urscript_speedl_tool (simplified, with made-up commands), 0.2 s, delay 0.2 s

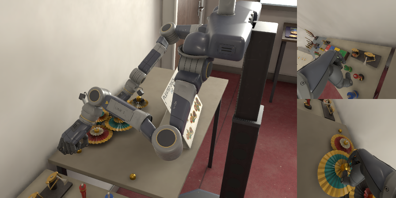R -150 870 1303, 1 100 0, -92 0 -40, 14, tips 17 26 107, 17 68 108, 6 43 74, -10 40 66, -22 39 59. L -273 732 863, 1 100 0, 83 -1 56, 19, tips 16 -23 107, 17 -71 108, 6 -43 74, -10 -40 66, -21 -39 59. Base. Camera 1735, 0 50 86, 100 0 0

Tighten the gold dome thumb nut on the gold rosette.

right: speedl(in_tool([0.002, 0.000, -0.001, 0.00, 0.02, 0.18]), a=5)
right: rq_move(255)
right: set_thumb([0.000, 0.019, -0.011])
right: set_index([0.002, -0.019, -0.004])
right: set_middle([0.003, 0.000, -0.005])
right: set_ring([0.000, 0.000, -0.005])
right: set_little([0.000, 0.000, -0.005])
left: speedl(in_tool([0.000, 0.000, 0.000, 0.00, 0.00, 0.00]), a=5)
left: rq_move(204)
left: set_thumb([0.000, 0.000, 0.000])
left: set_index([0.000, 0.000, 0.000])
left: set_middle([0.000, 0.000, 0.000])
left: set_ring([0.000, 0.000, 0.000])
left: set_little([0.000, 0.000, 0.000])
set_base([0.000, 0.000, 0.00])
